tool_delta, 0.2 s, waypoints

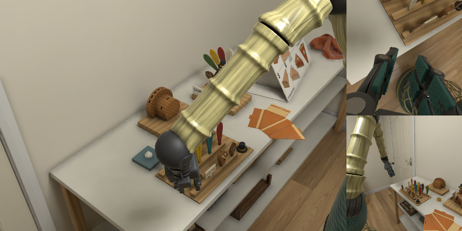R 8 774 726, 13 90 41, 99 -16 4, 32. Base. Camera 966, -3 60 80, 100 4 0

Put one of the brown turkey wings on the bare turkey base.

R531502533487511531500 B500500500
